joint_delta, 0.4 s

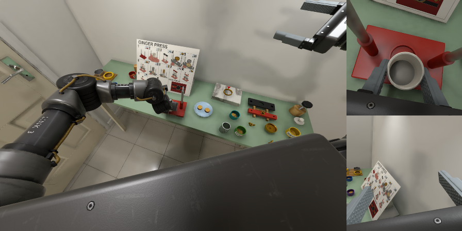R joints 2 64 56 127 -65 8 -108, 456 -460 502, 88 46 -7, 45 -80 41, 110. L joints 77 -1 -102 92 -59 -45 -34, 537 -87 74, 53 -26 -81, -45 -89 0, 51. Torso joints 768. Base. Camera 116 -15 649, 51 -11 -85, -21 -98 0

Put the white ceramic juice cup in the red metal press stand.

R500500500501500500501500 L497482493420558532427489 B500500500
